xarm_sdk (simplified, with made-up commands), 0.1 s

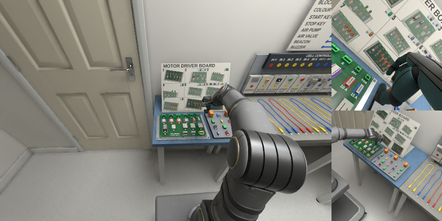R 523 -89 97, 7 6 -100, 100 -3 7, 13, tips 14 22 90, 14 57 91, 5 37 62. Base. Camera 23 153 550, 74 -5 -67, -6 -100 0
arm.set_servo_cartesian([523.2, -88.5, 96.8, 176.1, -3.8, 88.5])
arm.set_gripper_position(132)
arm.move_thumb(13.9, 21.6, 90.3)
arm.move_index(14.4, 57.0, 91.1)
arm.move_middle(5.2, 36.6, 62.2)
base.move(0.0, 0.0, 0.0)

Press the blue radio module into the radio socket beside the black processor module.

arm.set_servo_cartesian([539.9, -154.4, 82.5, 175.7, -1.8, 88.5])
arm.move_thumb(13.9, 21.0, 90.2)
arm.move_middle(5.2, 36.5, 61.8)
base.move(0.1, 0.1, 0.0)
